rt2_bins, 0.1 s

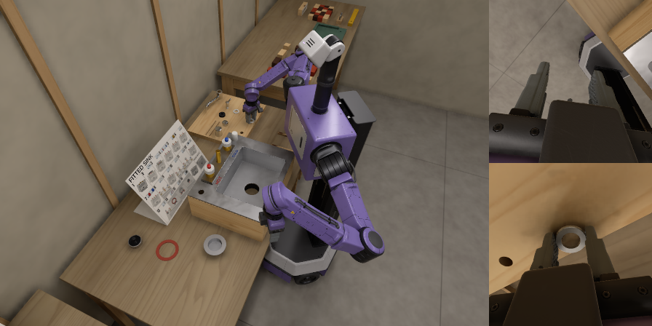R 217 -486 51, 0 0 -100, -84 -54 0, 36. L 340 399 327, 0 0 -100, 0 -100 0, 51. Base. Camera 540 917 1323, -13 -64 -76, -98 20 0

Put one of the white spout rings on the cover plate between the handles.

0 136 135 141 128 128 131 184 128 128 128 128 128 128 117 128 128 128
